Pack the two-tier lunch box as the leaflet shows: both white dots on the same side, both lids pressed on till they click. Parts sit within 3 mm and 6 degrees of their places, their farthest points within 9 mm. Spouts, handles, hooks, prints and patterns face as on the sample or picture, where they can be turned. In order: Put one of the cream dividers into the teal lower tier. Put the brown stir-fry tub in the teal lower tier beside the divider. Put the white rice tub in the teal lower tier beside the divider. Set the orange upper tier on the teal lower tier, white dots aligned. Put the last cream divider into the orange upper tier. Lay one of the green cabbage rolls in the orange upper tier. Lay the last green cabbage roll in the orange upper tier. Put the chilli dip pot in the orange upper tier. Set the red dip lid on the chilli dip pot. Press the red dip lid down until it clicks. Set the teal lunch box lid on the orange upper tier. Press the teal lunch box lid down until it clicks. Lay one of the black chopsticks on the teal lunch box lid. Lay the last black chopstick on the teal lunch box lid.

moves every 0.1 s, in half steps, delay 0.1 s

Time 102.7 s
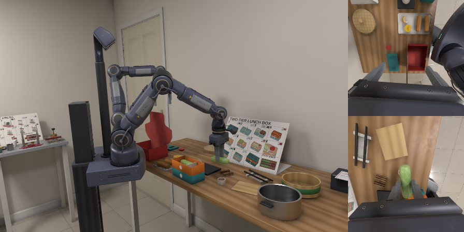C509 R545603542501600500431501427029e480503526 L474547670500600500417500444110e395487672

R410486557498510501500
R408498558500512503500
R410508560501512502500
R408516561501512502500
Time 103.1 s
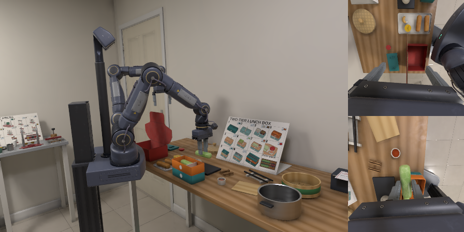C509 R526600555500600500425500433029e469494528 L473547671500600500417500444110e395487672

R411518559500510500500
R419518552500510500500
R427518546501510502500
R445514534
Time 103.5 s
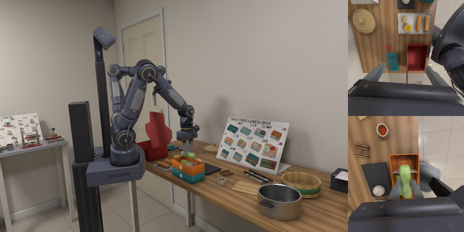C509 R507604567500600500420500440029e463491532 L473547671500600500417500444110e395487672

R463508522500504500500e498500504
R482502509
hold
R497498500
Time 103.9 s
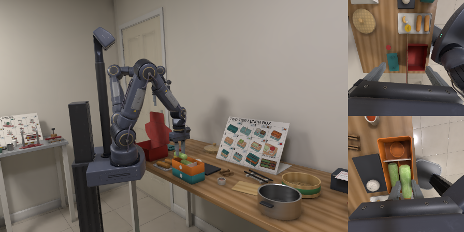C509 R499606573500600500418500443029e463490534 L474547671500600500417500444110e395487672

hold
R499500498
R503512500501500502500
R505524503
R505532503
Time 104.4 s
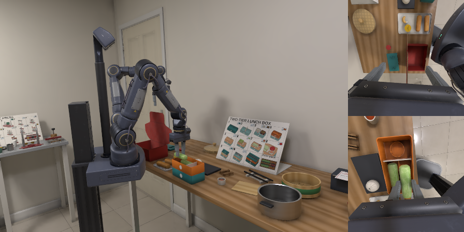C509 R499608573499600500418500443029e464491534 L473547671501600500417500444110e395487672

R500536500
R497532500
R497524500
R497522500
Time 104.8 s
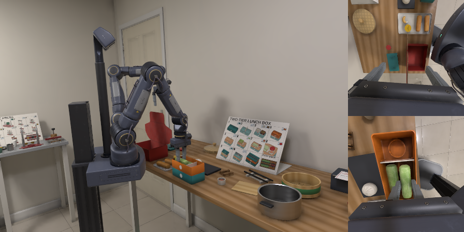C509 R500616574499600500418500443029e470493538 L474547671501600500417500444110e395487672

R499518498
R499508498
hold
hold
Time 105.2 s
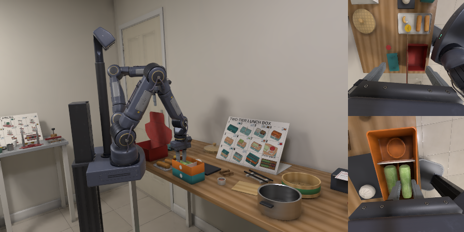C509 R500619573499600500418500443029e473495540 L474547671501600500417500444110e395487672

hold
R497500500502500499505
hold
R499498498
hold
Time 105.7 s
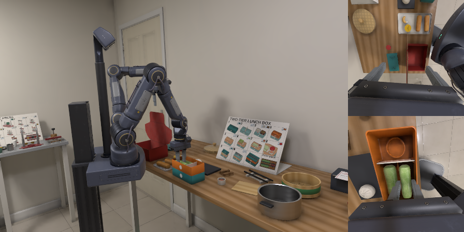C509 R500619574500600501418500443029e472495540 L474547671501600500417500444110e395487672

hold
hold
R500500500500500500491
hold
hold
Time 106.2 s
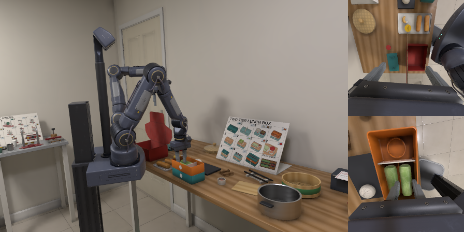C509 R500619574500600501418500443034e472495540 L473547671501600500417500444110e395487672

hold
hold
R497498500497500503500
R497500500495500507500
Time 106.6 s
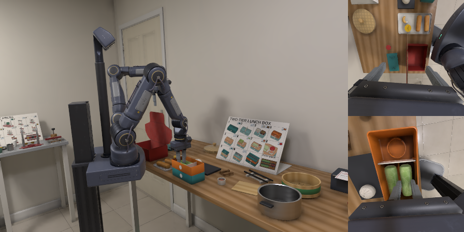C509 R500619573499600501418500443025e473495540 L473547671501600500417500444110e395487672

R497502500492500512500
R499502498490500513500
R499500498492500512500
R499500498495500509500
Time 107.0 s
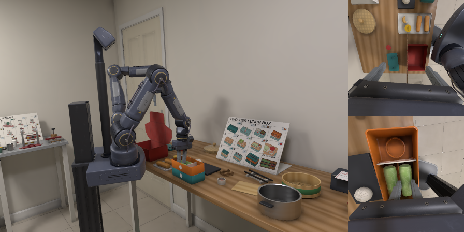C509 R500619574491599494418489443025e476497542 L474547671501600500417500444110e395487672

R495500497
R492500493
hold
hold
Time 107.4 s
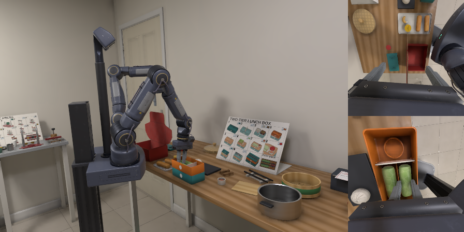C509 R499619573488599493419486443025e477498543 L473547671501600500417500444110e395487672

hold
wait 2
R497500497
hold
hold
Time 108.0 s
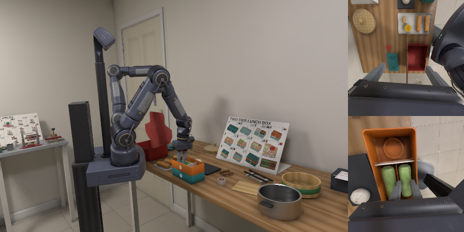C509 R499620573488599493419486443025e477498543 L474547671501600500417500444110e395487672

hold
R500486500502500496500
R501468502504500492500
R503446503507500489500
R503432503507500489500
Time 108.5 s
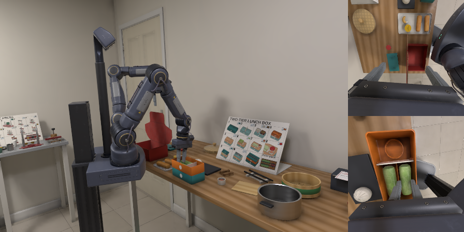C509 R499618573490599494418488443025e474495541 L474547671500600500417500444110e395487672

R504420502507500489500
R504420502507500492500
R503436503503500495500
R503458503502500496500
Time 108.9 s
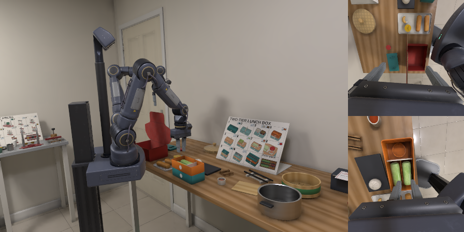C509 R501600574498600499418498443025e460489533 L473547671500600500417500444110e395487672

R501478502
hold
hold
hold
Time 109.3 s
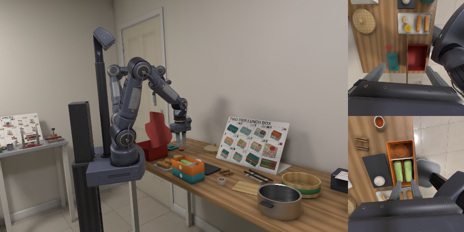C509 R501595574500600500418500443025e456488531 L474547671500600500417500444110e395487672

R508500494500496500531
R519500485500490500500
R536502474500482500500
R549506468500474500500
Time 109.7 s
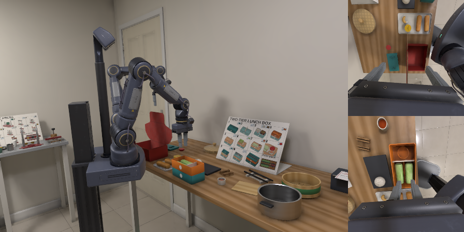C509 R504595572500600500421500438025e457489530 L474547671501600500417500444110e395487672

R561516461500470500500
R566526457500466500500
R569536455500464500500
R569544455500464497500
